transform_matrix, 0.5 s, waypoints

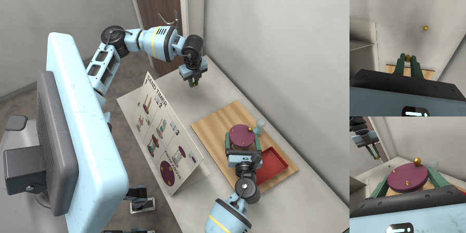R 613 188 133, 16 98 -14, 99 -17 -1, 95. L 466 473 134, 0 1 -100, 94 35 0, 16. Base. Camera 402 -124 886, -4 50 -86, 99 -9 -10
right matrix: 0.035 0.986 0.163 0.613 0.139 -0.166 0.976 0.188 0.990 -0.011 -0.143 0.133; gripper: 0.095
left matrix: -0.349 0.937 -0.004 0.466 0.937 0.349 0.005 0.473 0.006 -0.002 -1.000 0.134; gripper: 0.016
base: 0.000 0.000 0.000

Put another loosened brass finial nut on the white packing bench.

right matrix: 0.032 0.984 0.173 0.612 0.139 -0.176 0.974 0.188 0.990 -0.007 -0.143 0.133; gripper: 0.084
left matrix: 0.570 0.822 -0.004 0.437 0.822 -0.570 0.005 0.537 0.002 -0.006 -1.000 0.066; gripper: 0.007
base: 0.000 0.000 -0.001
